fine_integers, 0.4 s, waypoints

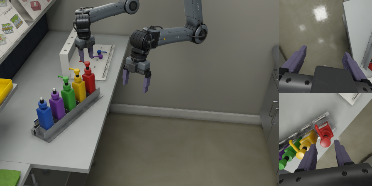R 379 -110 274, 0 0 -100, -99 -16 0, 44. L 343 352 359, 16 7 -99, 42 -91 0, 94. Base. Camera 931 1352 1183, -42 -69 -60, -86 51 1
37905,-11019,27434,23894,-20378,-21,4435,34310,35177,35937,-30201,-6689,-2618,9400,0,0,0

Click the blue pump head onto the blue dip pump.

37925,-11014,27429,23885,-20400,-14,4435,34303,35172,35935,-30201,-6688,-2616,9400,1720,-6,212
